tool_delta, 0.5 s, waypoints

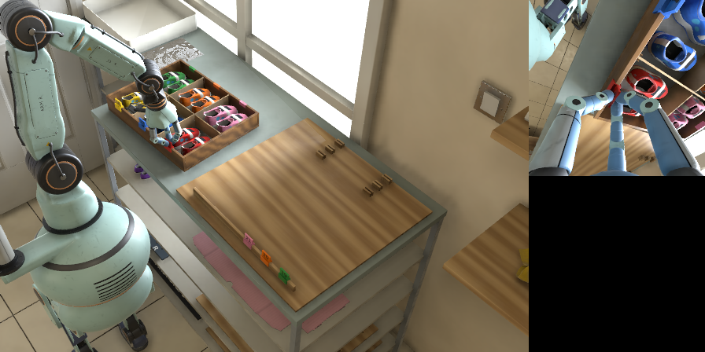R -271 1243 1372, 12 99 11, 71 -16 68, 2, tips 0 -14 147, 6 3 147, -6 3 147. Base. Camera 2144, 1 71 70, 100 -1 0

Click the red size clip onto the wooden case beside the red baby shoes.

R500500498500500500515t500498500i509506500m492505500 B500500500
